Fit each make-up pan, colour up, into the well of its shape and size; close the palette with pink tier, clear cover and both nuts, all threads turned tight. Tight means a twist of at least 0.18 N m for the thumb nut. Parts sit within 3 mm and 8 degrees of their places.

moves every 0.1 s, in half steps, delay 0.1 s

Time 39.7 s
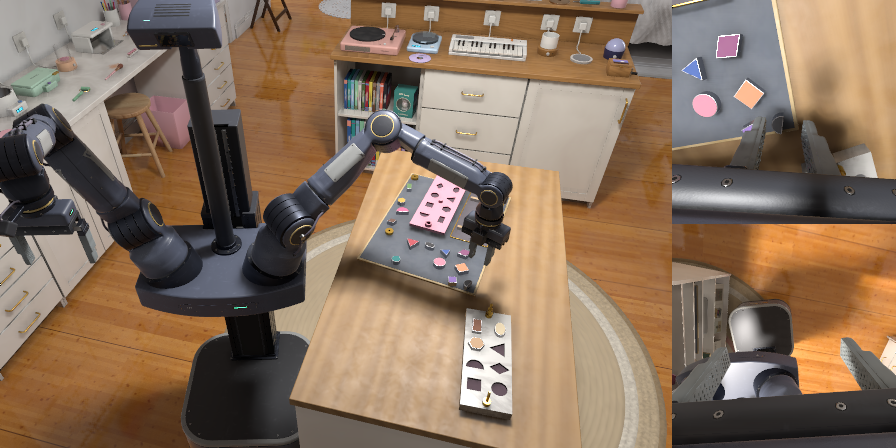C541 R362679431500600500400500498110e335648499 L587756512500600500573500431035e521680553

L489536594500520500500
L490534576500516500500
L493532550500510500500
L495522523
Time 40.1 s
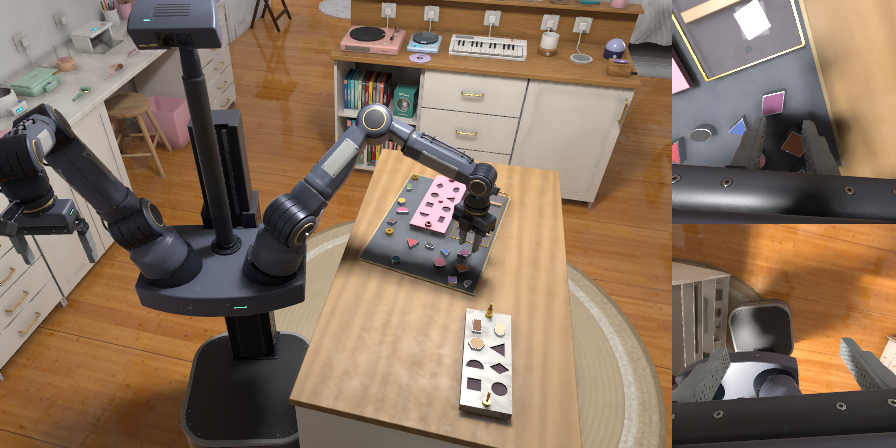C541 R361679431500600500400500498110e335648499 L585764530500600500563500423035e517683562

L497510508
hold
hold
hold
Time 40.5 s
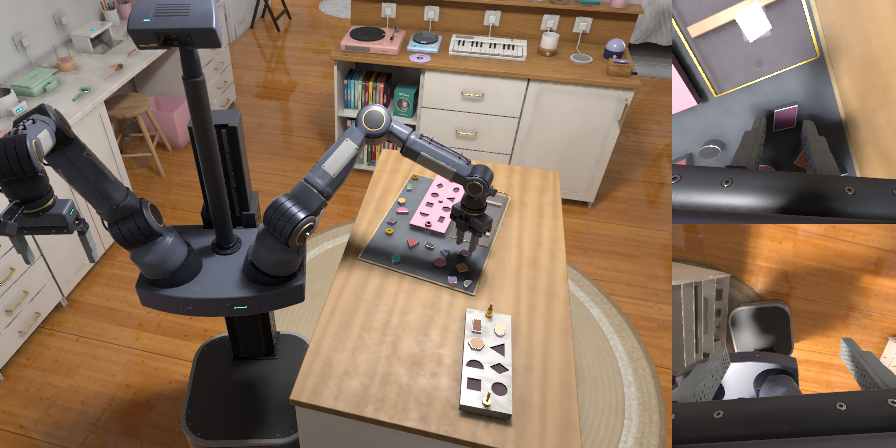C541 R362679431500600500400500498110e335648499 L584766532500600500563500422035e517683563

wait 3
L498498499
L498498499500502500500
hold
hold
L499516502500498500500
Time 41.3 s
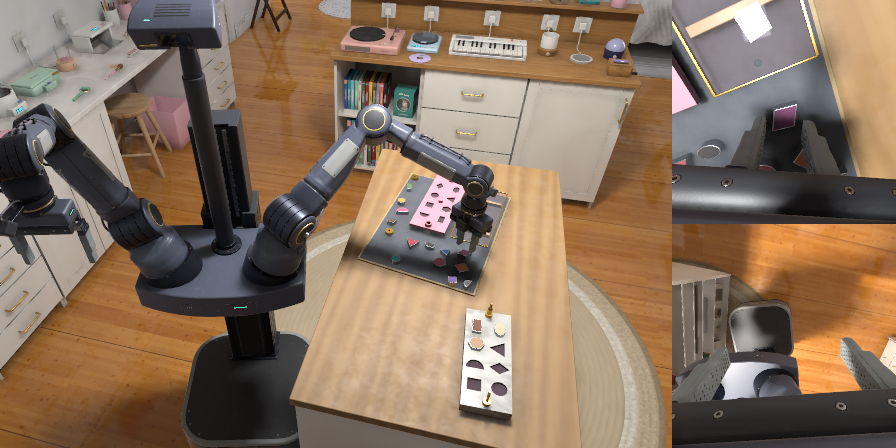C541 R362679431500600500400500498110e335648499 L585766531500600500562500421035e517683563

L499532502
L498532499
L499522502
L497510501
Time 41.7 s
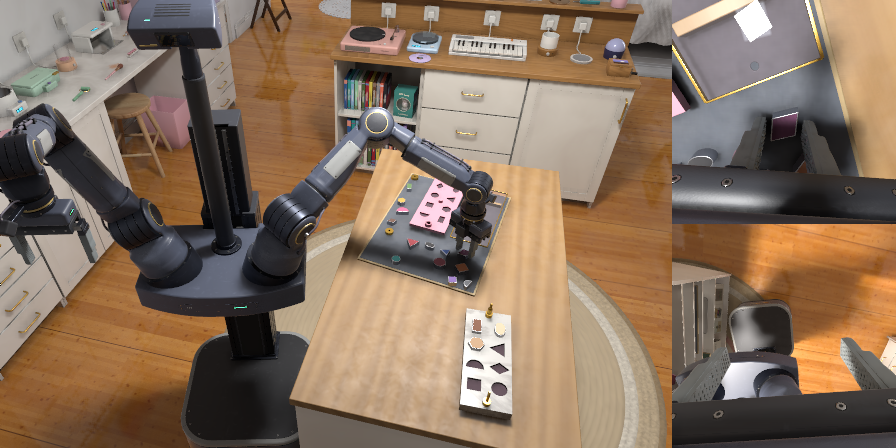C541 R362679431500600500400500498110e335648499 L585773531500600500563500422035e519686563

hold
hold
L499498502500500500465
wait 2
L498498499
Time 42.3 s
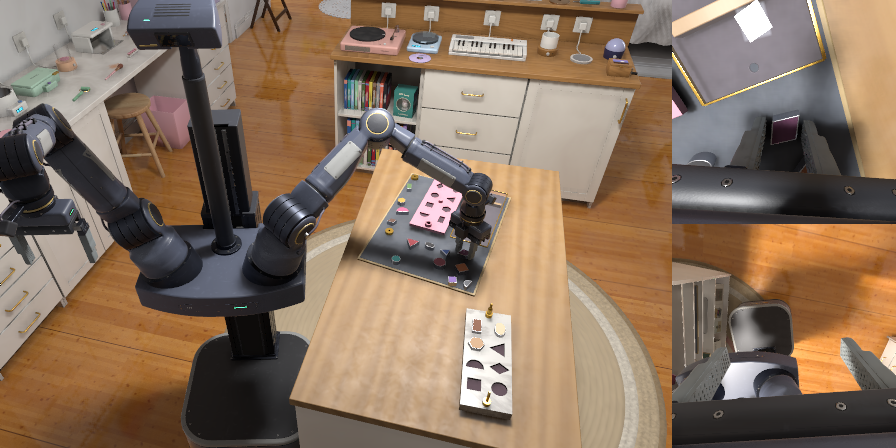C541 R362679431500600500400500498110e335648499 L585773531500600500563500422035e519687563

hold
hold
L497494501
L497476501
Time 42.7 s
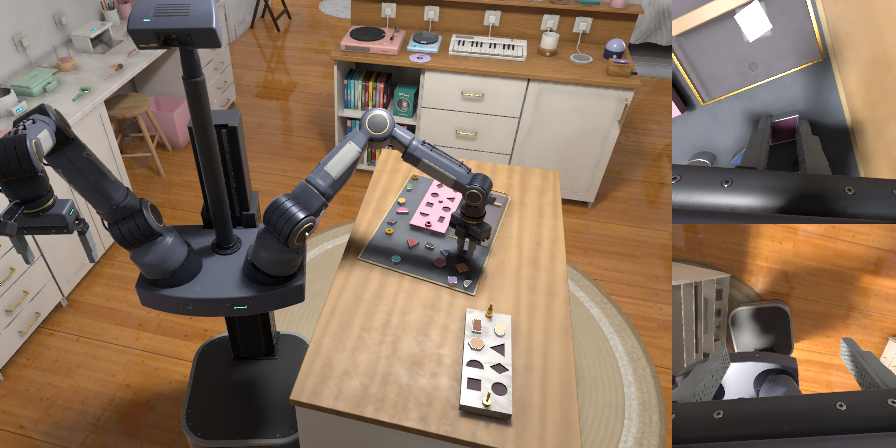C541 R362679431500600500400500498110e335648499 L585773531500600500563500422024e519686563

L498456496
L498444468500504500500
L500444436500506500500
L499452410500508500500
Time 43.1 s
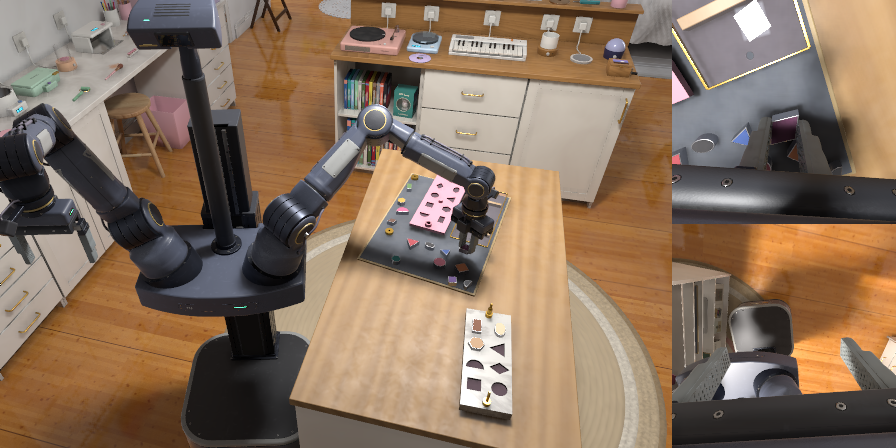C541 R361679431500600500400500498110e335648499 L585761522500600500560500420024e518682559

L498466400500508500500
L498476397500508500500
L499480396500510500500
L499482391498510499500
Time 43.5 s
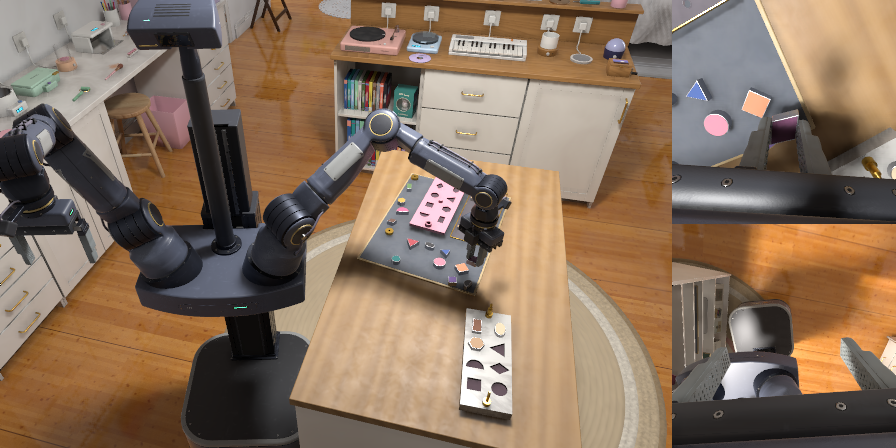C541 R362679431500600500400500498110e335648499 L585757502499600500555501417024e525681548

L498486393498508499500
L498488393499508497500
L498492393501508498500
L498494393500510500500
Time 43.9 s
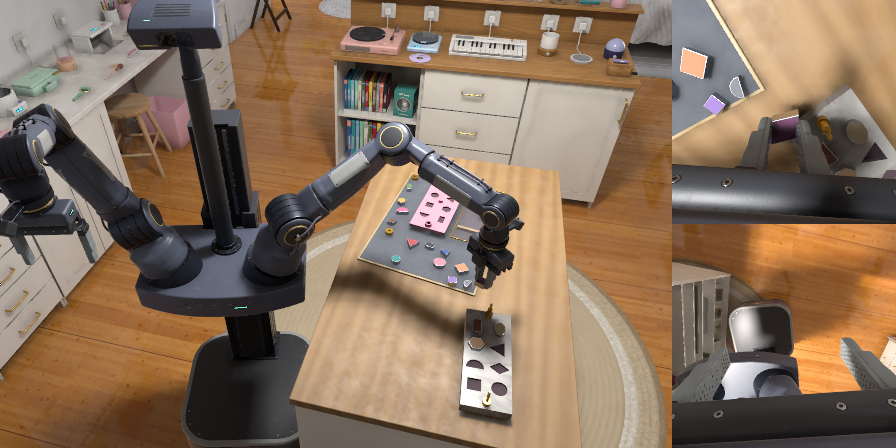C541 R362679431500600500400500498110e335648499 L586755479500600500550500414024e532685535

L499498396500510500500
L498500393498510499500
L497504395498508499500
L497508395498508499500
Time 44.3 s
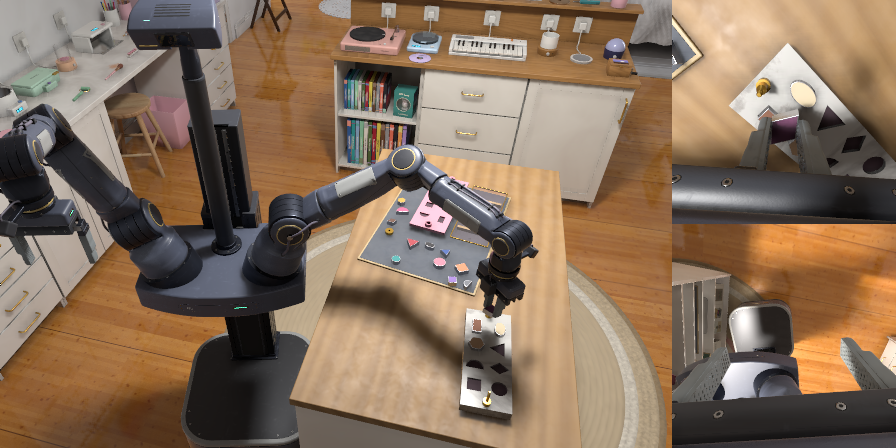C541 R362679431500600500400500498110e335648499 L586755456500600500544500410024e538692517

L498514397500508500500
L498524405501508498500
L498532416499508497500
L499534445
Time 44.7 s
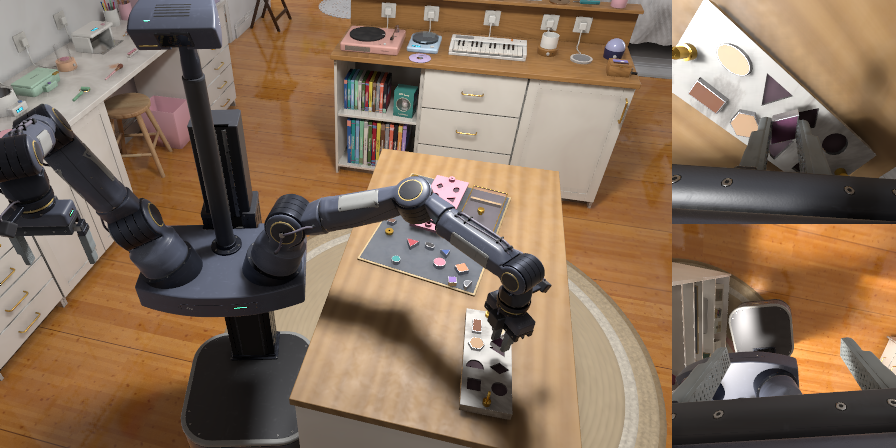C541 R362679431500600500400500498110e335648499 L586761435500600501539501408024e539702497

L500528474498504499500
L498518492
hold
hold
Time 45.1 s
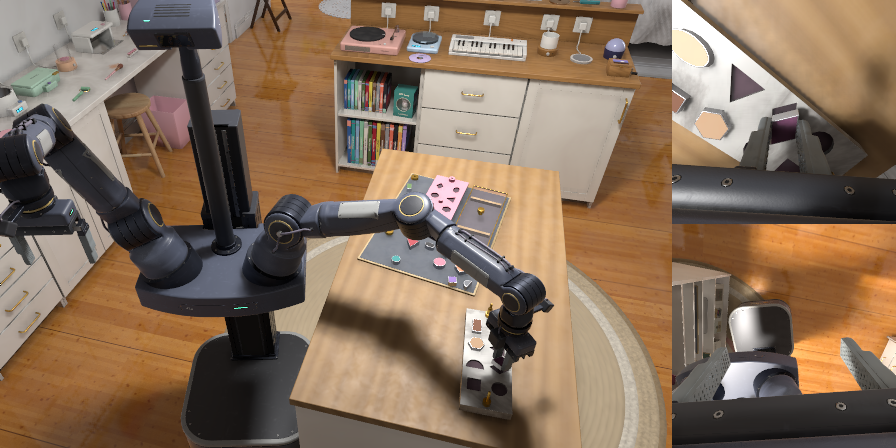C541 R362679431500600500400500498110e335648500 L587765432500600500537500407024e539705494

L499496502
hold
L499500502
L499508502
L499518502
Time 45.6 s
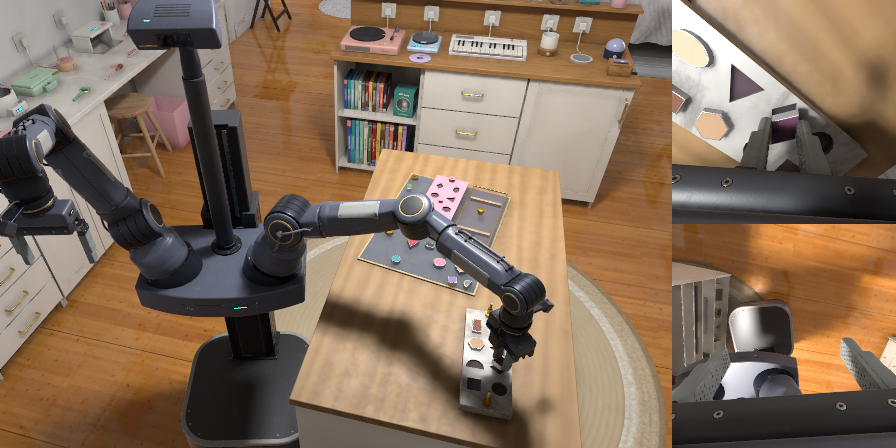C541 R361679431500600500400500498110e335648499 L587766431500600500537500407024e539706494

L498518503
L498512503
L498508503
L497508501
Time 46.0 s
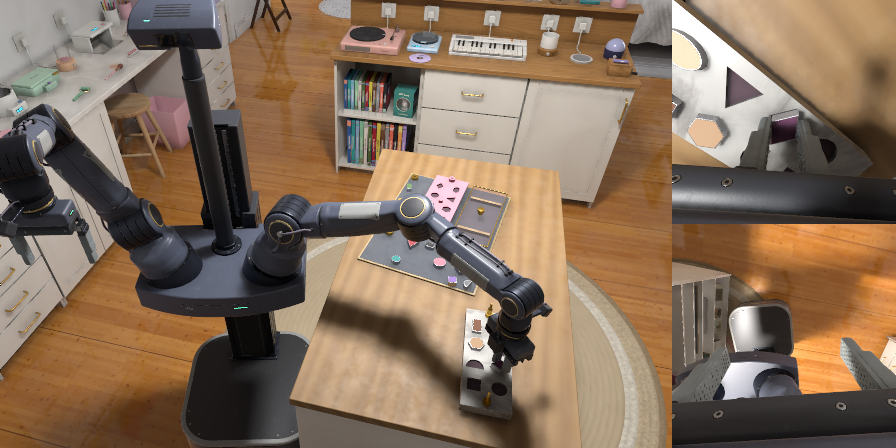C541 R362679431500600500400500498110e335648499 L587769432500600500537500407024e540707494

hold
hold
L499500502500500500510
L499500502500500500505
hold
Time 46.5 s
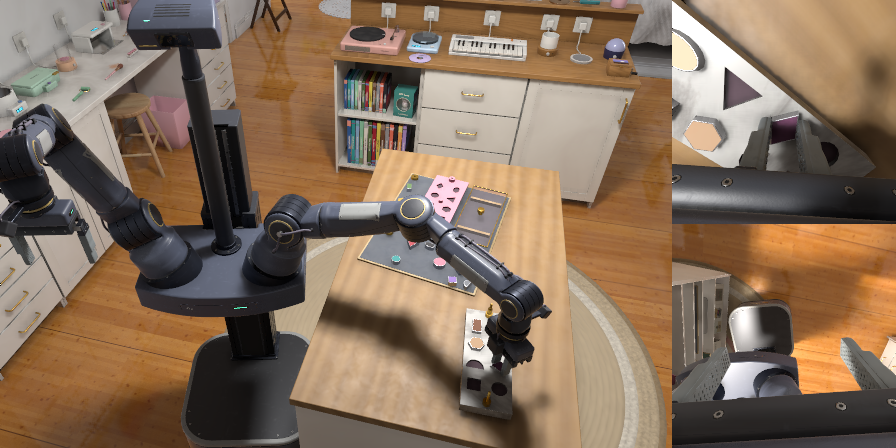C541 R361679431500600500400500498110e335648499 L587770432500600500537500407024e540708494

hold
hold
hold
L496492502
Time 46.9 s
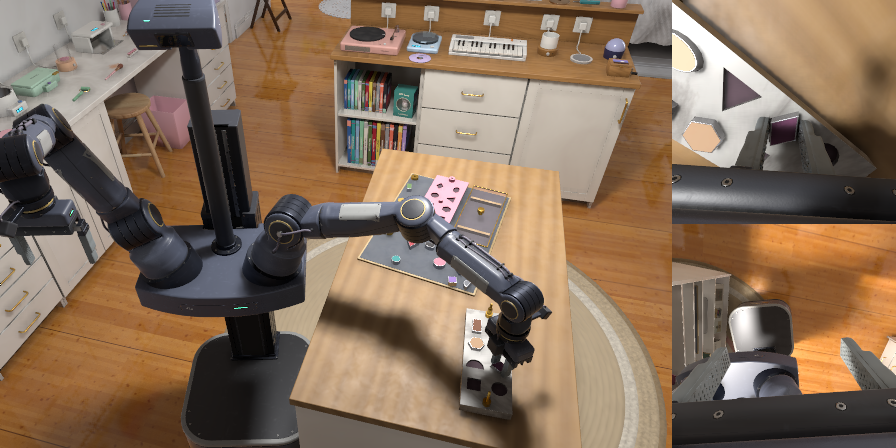C541 R362679431500600500400500498110e335648499 L587771432500600500537500407029e540708494

L496478502
L497462508500500500511
L498452534
L495450565500502500500
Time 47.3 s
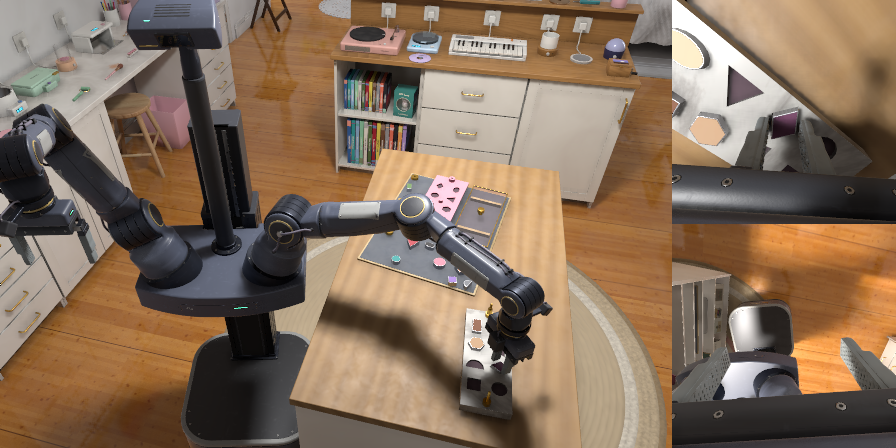C541 R361679431500600500400500498110e335648500 L587765432500600500537500407029e540704497

L493458590500504500500
L492470601500504500500
L491478602500504500500
L491482602499504502500
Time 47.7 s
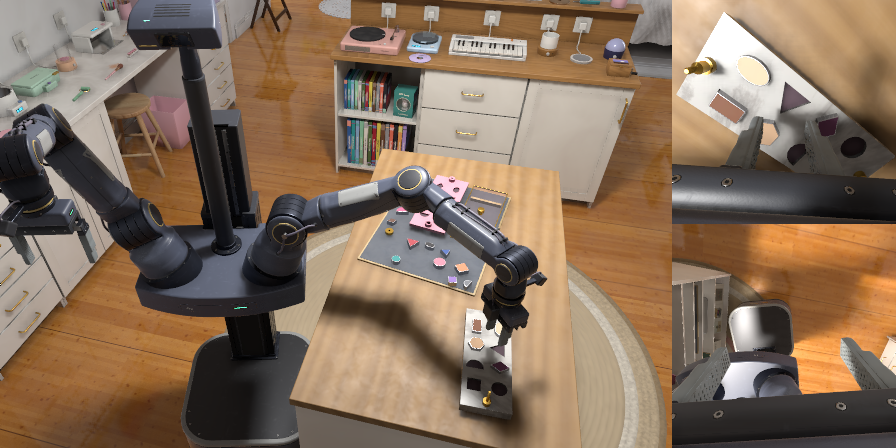C541 R362679431500600500400500498110e335648499 L585758451501600500535500406040e538693517

L492486608499504502500
L491490605500504500500
L491494605502504501500
L492496608502504501500
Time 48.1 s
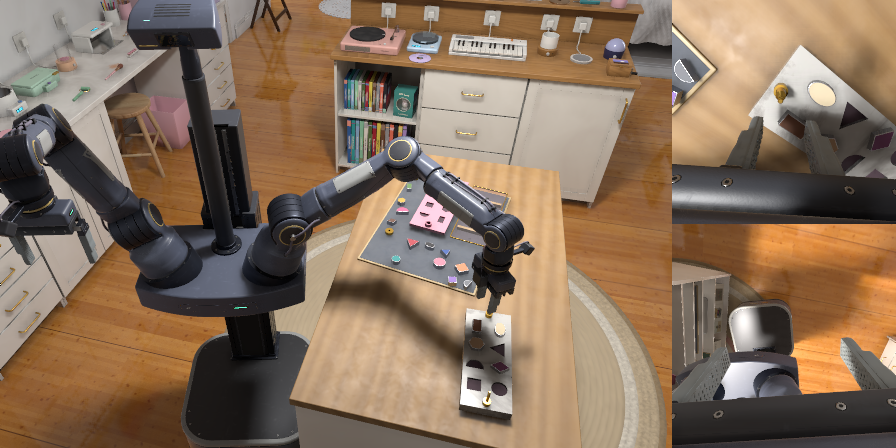C541 R362679431500600500400500498110e335648499 L583756473501600500532500405040e532685535

L491500605
L492504603500504500500
L491510605
L492518603500504500500
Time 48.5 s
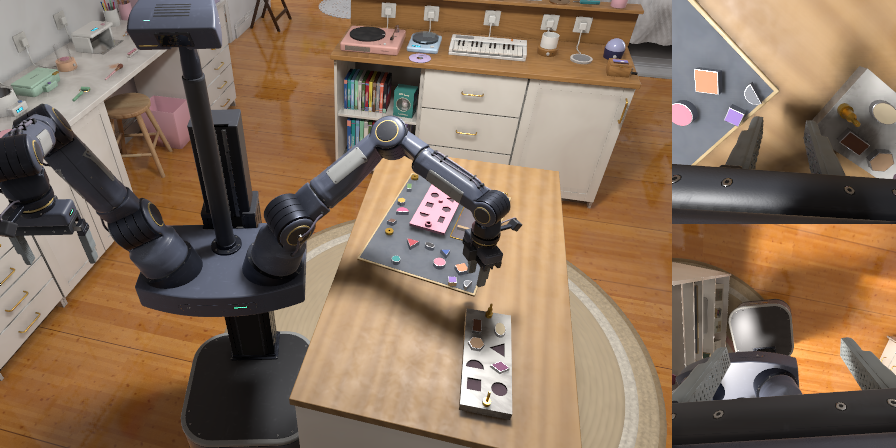C541 R362679431500600500400500498110e335648499 L582757496500600500529500404040e524681549

L491528594
L493534580500504500500
L495536553
L496532526
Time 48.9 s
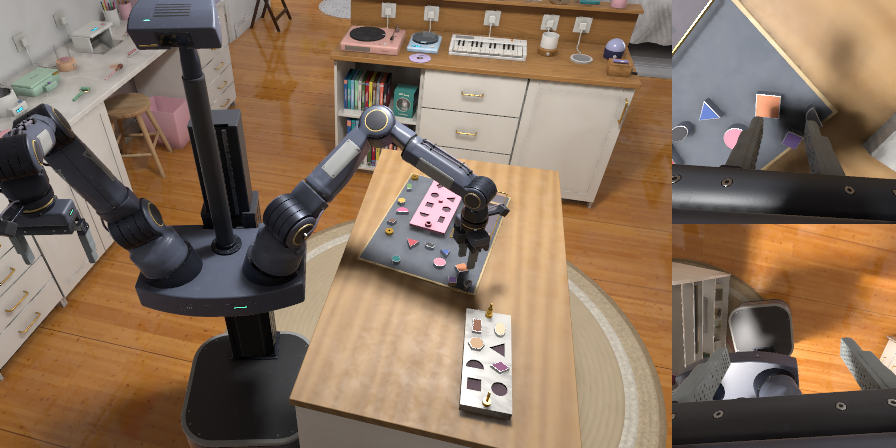C541 R361679431500600500400500498110e335648499 L580763514500600500527500404040e519682558

L499518509
L499504502
hold
hold
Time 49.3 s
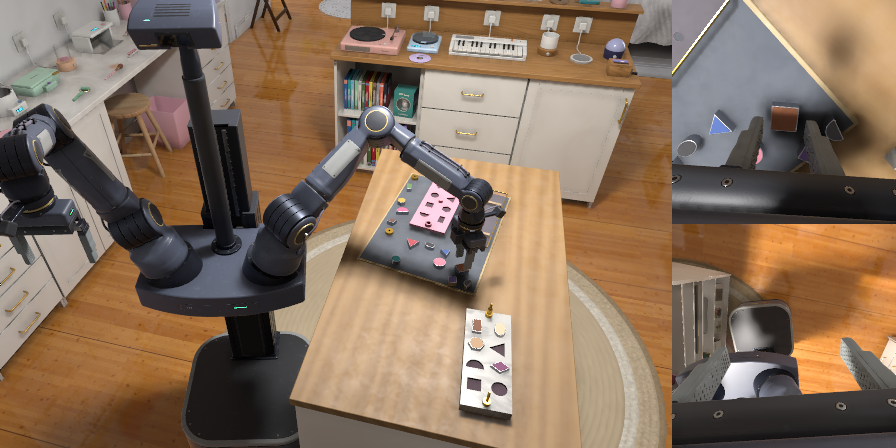C541 R362679431500600500400500498110e335648499 L580767516500600500527500404040e519683559

L497516501
L497530501e512522507
L497532501
L498522499
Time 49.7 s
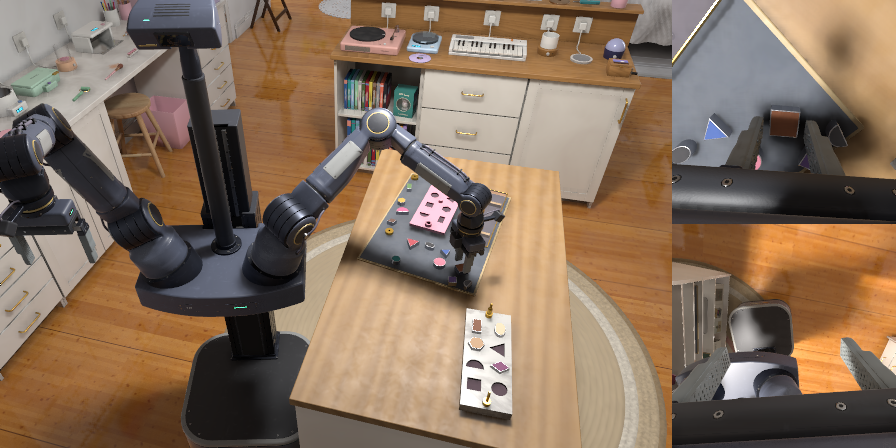C541 R362679431500600500400500498110e335648499 L580772516500600500527500404040e521686560

L497510501
L498502499
hold
L499498502500500500460
hold
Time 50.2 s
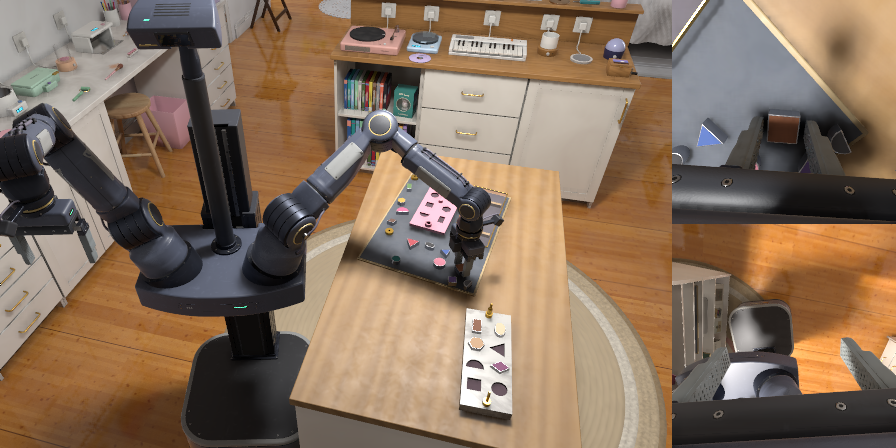C541 R361679431500600500400500498110e335648499 L580773516500600500527500404040e521687560

hold
hold
L497494501
L498476499
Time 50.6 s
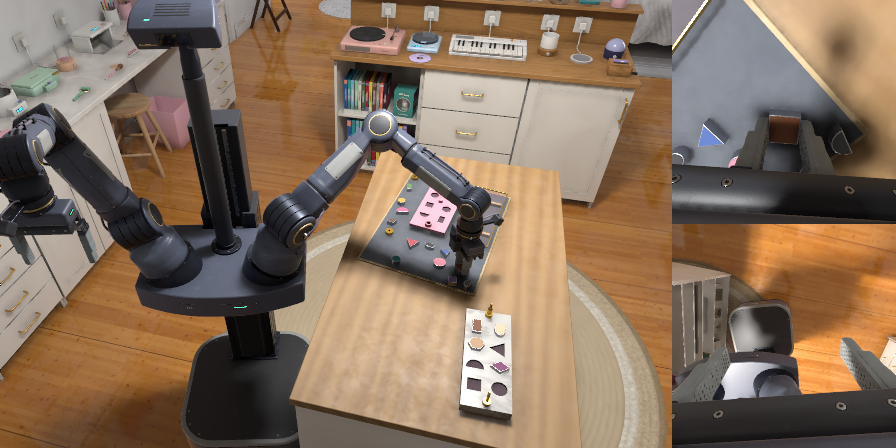C541 R362679431500600500400500498110e335648499 L580773516500600500527500404029e521687560

L497456493500502500500
L494450461500506500500
L489460427500512500500
L486472402500516500500
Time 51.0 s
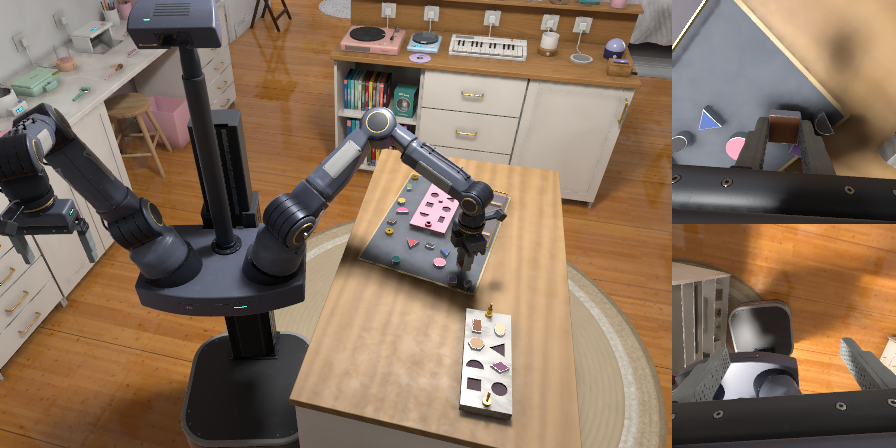C541 R361679431500600500400500498110e335648499 L579764508500600500522500402029e521683556

L485480394500516500500
L485484392500516500500
L484488389500516500500
L485492392500516500500
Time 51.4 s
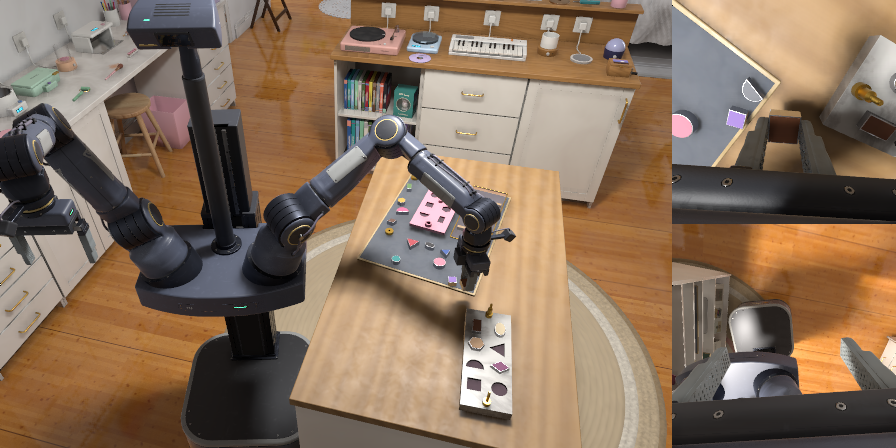C541 R362679431500600500400500498110e335648499 L577761484500600501510501401029e529684543

L485494392498516499500
L485494392498516499500
L484496389498518499500
L485498392500516500500
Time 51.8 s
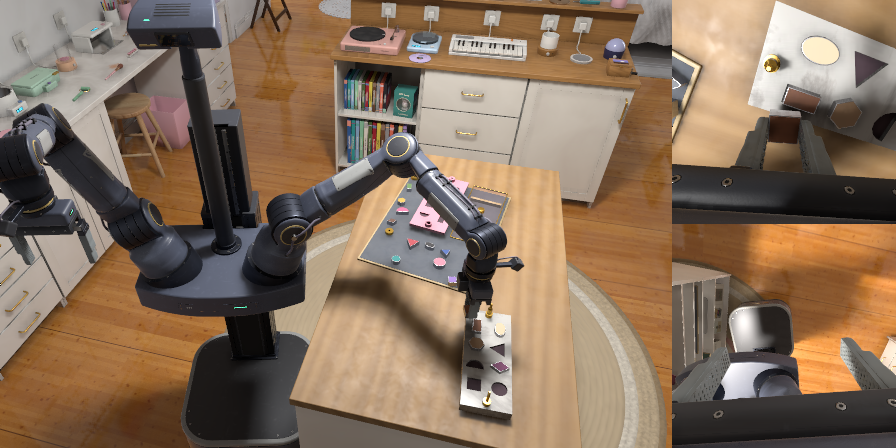C541 R362679431500600500400500498110e335648499 L574760461500600500498500400029e535688528

L484498389500516500500
L485500392498516499500
L485502392498518499500
L485506399498516499500
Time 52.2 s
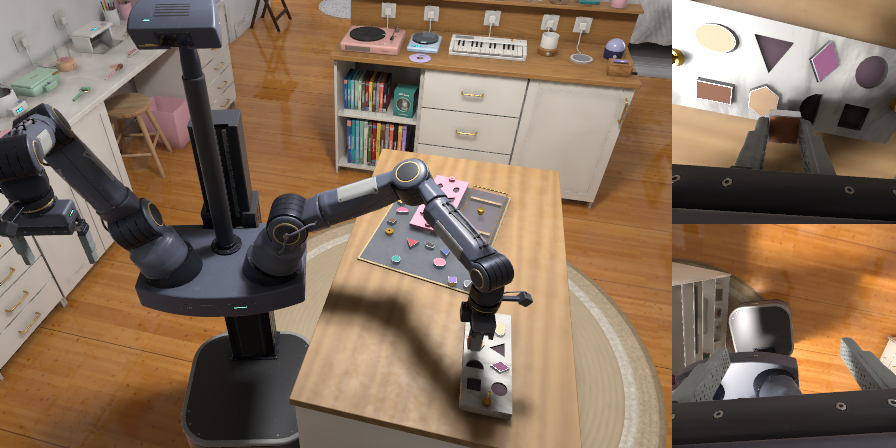C541 R362679431500600500400500498110e335648499 L572761437500600500486500401029e539696508

L485510406498514499500
L489516434498510499500
L493516462500506500500
L497508486
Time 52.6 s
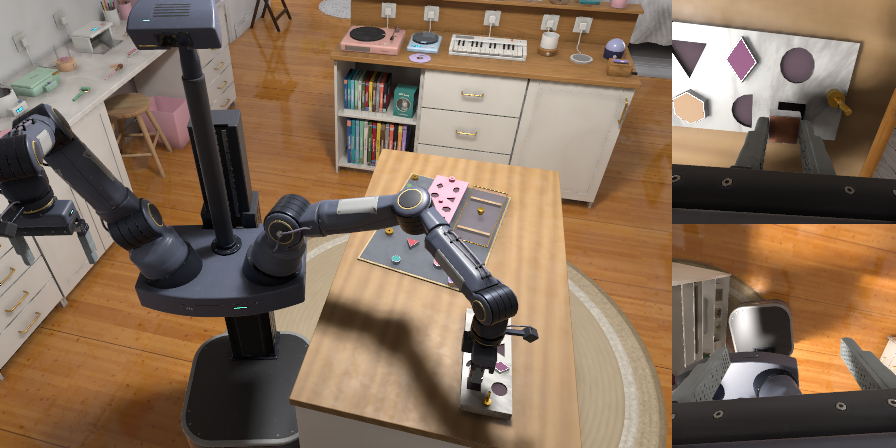C541 R361679431500600500400500498110e335648500 L570764422499600500478500402029e538703493

L498502496
hold
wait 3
L500496504
hold
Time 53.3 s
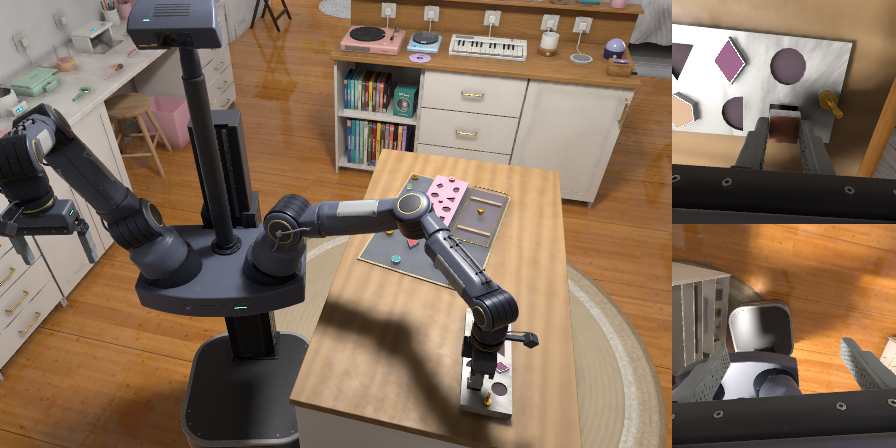C541 R361679431500600500400500498110e335648500 L570765421499600500478500403029e538703493

hold
L498498503
hold
hold
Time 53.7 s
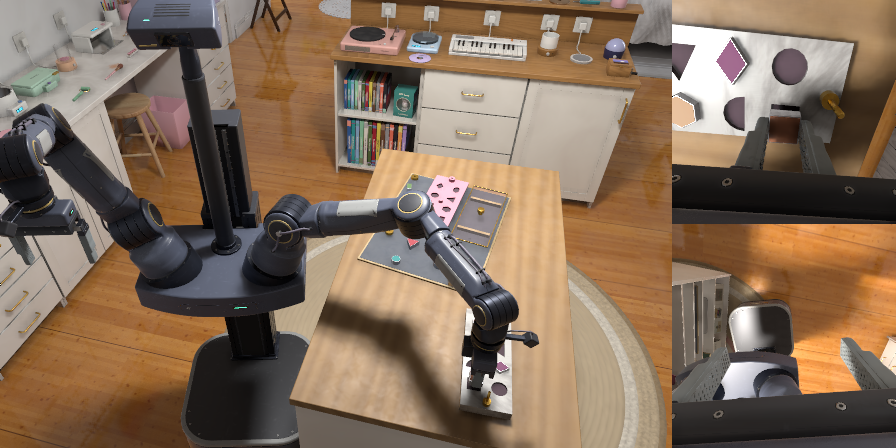C541 R361679431500600500400500498110e335648500 L570765421499600500478500403029e538703493

L496508502
L496520502
L496520502
L497512501
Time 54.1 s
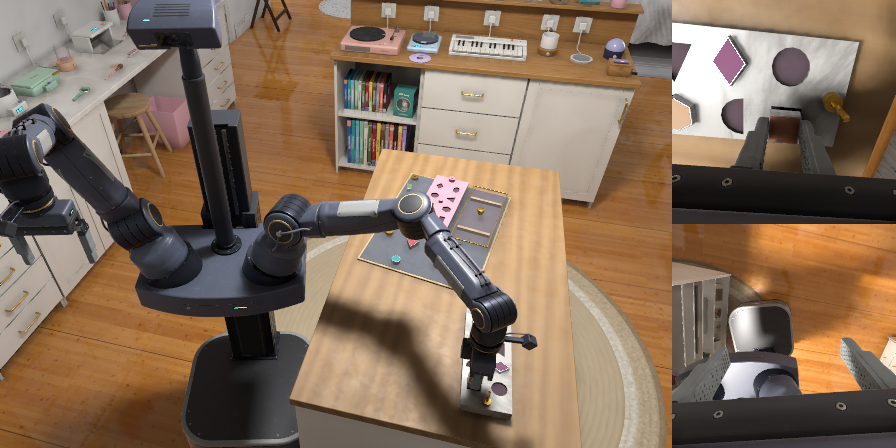C541 R362679431500600500400500498110e335648500 L570768422499600500478500403029e539705493

L497508501
L498508503
L498506503
hold
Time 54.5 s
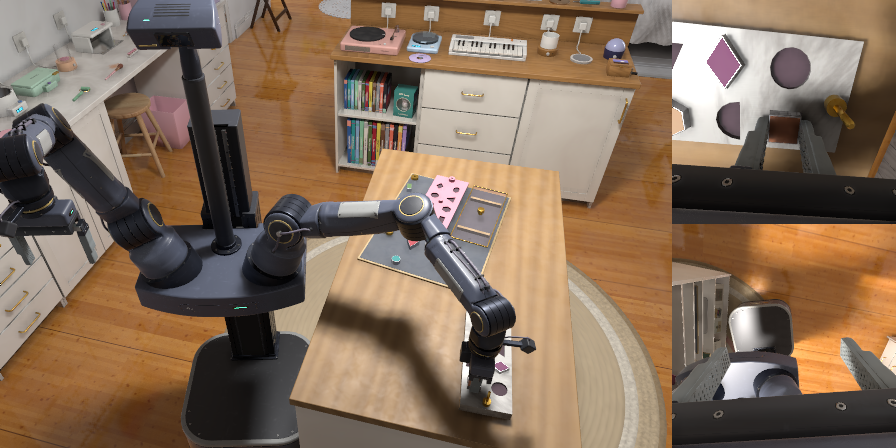C541 R361679431500600500400500498110e335648500 L570770421500600500478500403029e539705493

hold
L499500502500500500510
L499500502500500500505
hold
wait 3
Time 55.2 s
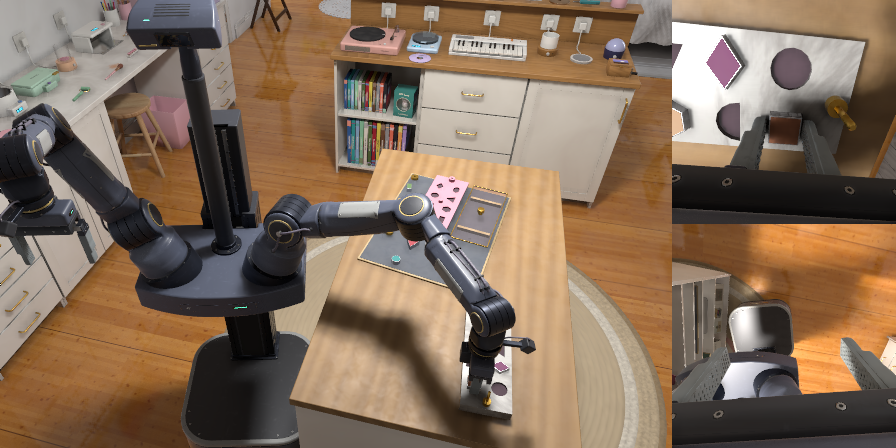C541 R362679431500600500400500498110e335648500 L570771421500600500478500403034e539706493

L496486502
L496468502
L493460522500502500510
L489466556500504500500
